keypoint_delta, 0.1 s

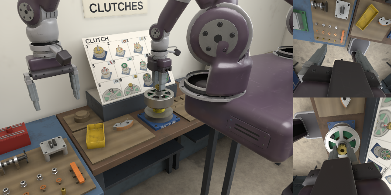R 49 366 849, 0 100 -1, -65 1 76, 30. L -244 263 526, 0 100 0, 82 0 57, 94. Base. Camera 532, 0 44 90, 100 1 0

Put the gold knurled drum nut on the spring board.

R500499501487500531515500471 L500500500500500501500500501 B500500500
